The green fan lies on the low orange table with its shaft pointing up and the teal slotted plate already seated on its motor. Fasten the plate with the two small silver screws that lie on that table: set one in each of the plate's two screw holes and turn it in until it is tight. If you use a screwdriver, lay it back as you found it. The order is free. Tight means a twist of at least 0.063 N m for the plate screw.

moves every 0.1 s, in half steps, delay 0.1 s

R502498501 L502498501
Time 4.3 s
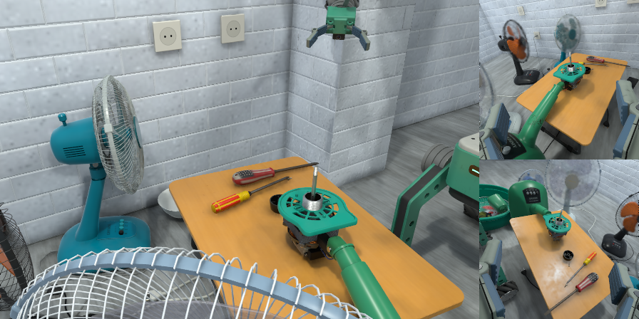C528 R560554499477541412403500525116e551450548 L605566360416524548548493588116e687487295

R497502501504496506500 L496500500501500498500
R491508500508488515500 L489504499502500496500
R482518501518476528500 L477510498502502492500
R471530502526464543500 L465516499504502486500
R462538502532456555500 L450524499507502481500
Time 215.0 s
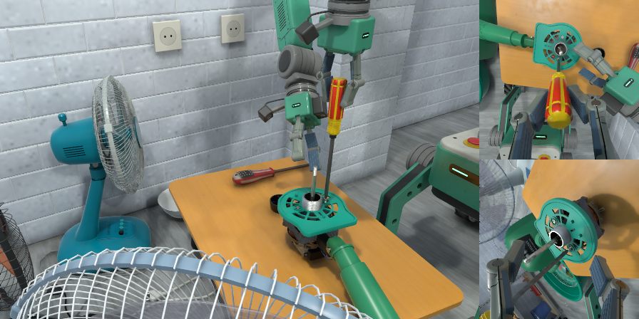C528 R534595427502571430550560563080e536498526 L542558415500600500450500586023e599463366

L502502496501624498500
L502502496501624498500
L502502496501624498500
L502502496500624500500
L501502498500624500500
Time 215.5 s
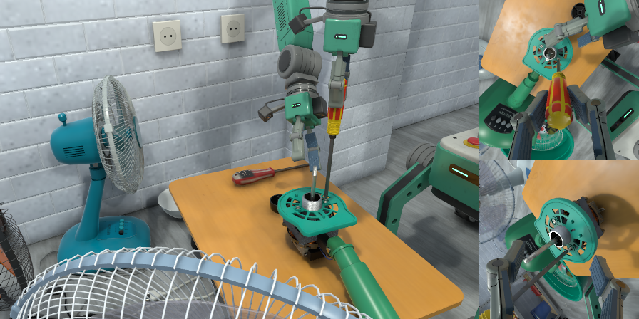C528 R534595426502571430550560563080e536498526 L542558415501600500556499583023e599469363

L501502498500624500500e497520501
L501502498500624500500
L500502500500626500500
L500502500500626500500
L500502500500624500500
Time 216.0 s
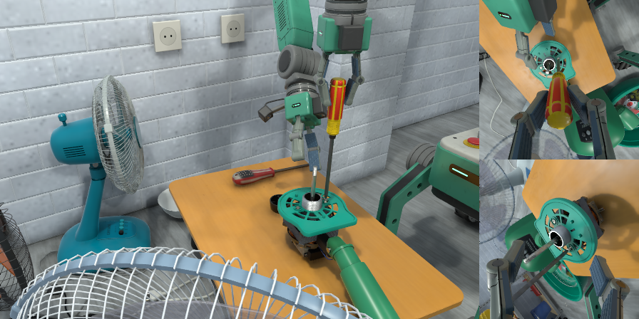C528 R534595427502571430550560563080e536498526 L542558415501600498599499485023e599472362

L502502501500624500500
L502502501500624500500
L502502501500624500500
L502496501500624500500
L502490501500608500500
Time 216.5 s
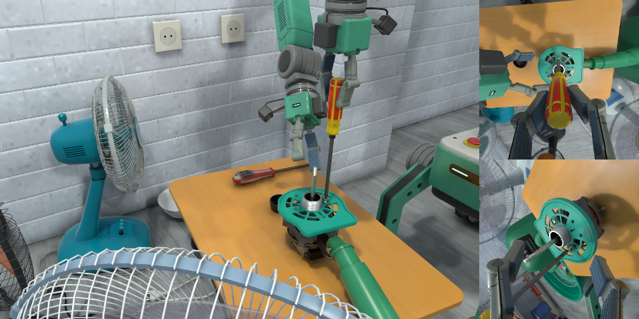C528 R534595426502571430550560563080e536498526 L541558415499600498530498405023e600475361

L502490501500524500500
L503492499500432500500
L501496498499386502500
L502496496499380502500
L503496497500378500500e497490512
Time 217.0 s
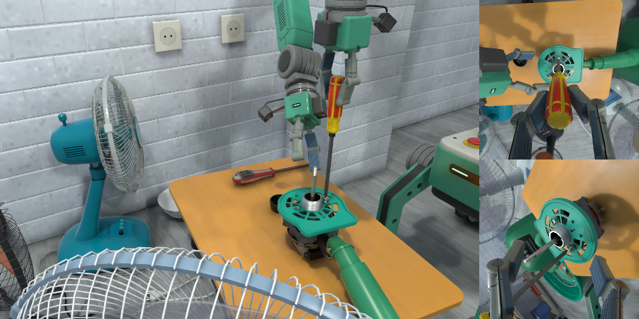C528 R534595426502571430550560563080e536498526 L541557415500600498569498428023e599474361

L503496497502378501500
L503496497499378502500
L505496498499378502500
L504496500500378500500
L504496500502378501500
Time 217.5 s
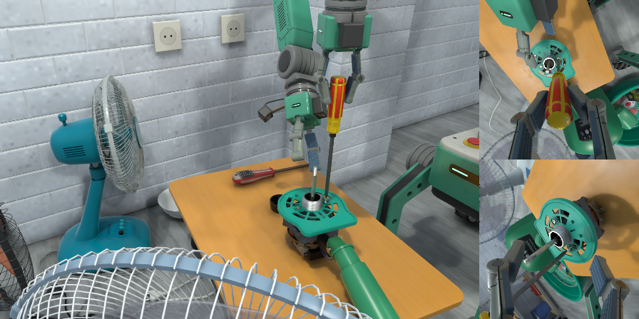C528 R534595427502571430550560563080e536498526 L542557415502600499591499541023e599470362

L504496500501376503500
L504496500499376502500
L504496500500378500500e500484511
L504496502502378501500
L504496502500378500500
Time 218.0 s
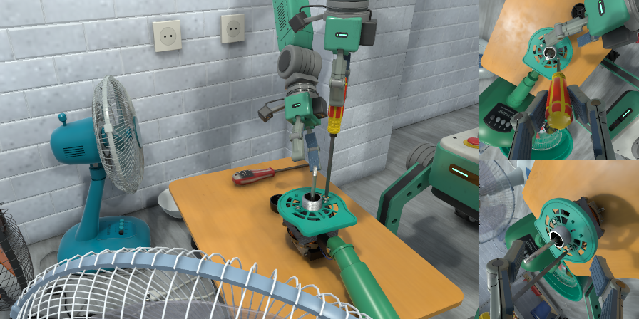C528 R534595427502571430550560563080e536498526 L542557415501600501514499599023e599466363

L504496502500378500500
L501496503499376502500
L502496501499376502500
L501496503500378500500e500476526
L501496503502378501500
